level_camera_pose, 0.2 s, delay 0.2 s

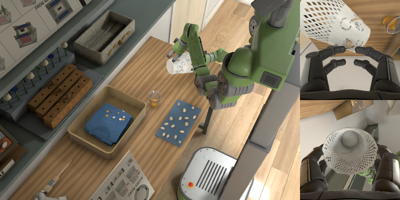R 273 1445 1433, -89 -14 -43, 46 -32 -83, 112, tips 19 -65 147, 18 63 147, -18 63 147, -18 -63 147. L 183 1371 1407, -26 94 22, -60 2 -80, 20, tips 18 18 130, 18 -18 130, -18 -17 131, -18 18 130. Base. Camera 1606, 2 78 62, 100 -3 0
R568861608411486457546468417112t500500500i500500500m500500500r500500500 L546843602474594522440502420020t500500500i500500500m500500500r500500500 B500500500

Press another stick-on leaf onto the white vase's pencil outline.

R568861608411486457546468417097t500527503i501455501m501459501r501537501 L547844602475594524440504420020m500501500
